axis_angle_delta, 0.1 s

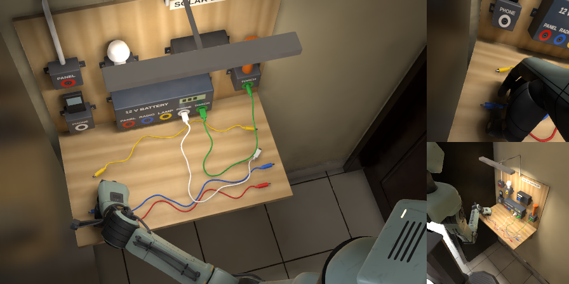R 656 155 913, 19 24 -95, 73 -69 -3, 13, tips 22 34 129, 23 79 131, 8 52 89, -14 49 79. Base. Camera 134 317 2405, 29 -32 -90, -64 -76 7

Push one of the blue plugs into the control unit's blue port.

position: 0.2 0.1 -1.0; rotation: 0.24 -0.97 0.09 0.2; gripper: 1.3; thumb: 0.0 0.0 0.0; index: 0.0 0.0 0.0; middle: 0.0 0.0 0.0; ring: 0.0 0.0 0.0
base: 0.0 0.0 0.0
